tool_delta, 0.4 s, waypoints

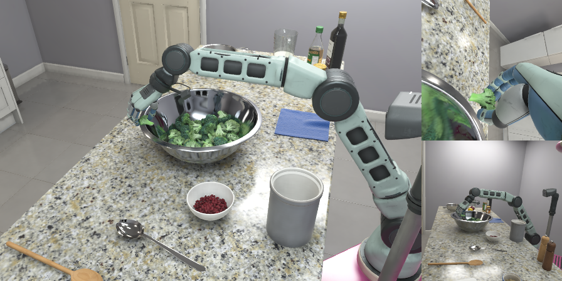R -202 554 917, -18 93 32, -83 4 -55, 26, tips 13 22 104, 17 63 106, 4 58 105, -10 56 102, -23 57 92. Camera 732, 0 57 82, 100 1 0

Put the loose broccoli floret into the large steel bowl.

R509407516503512515485t501506499i500493499r500499500l500499500
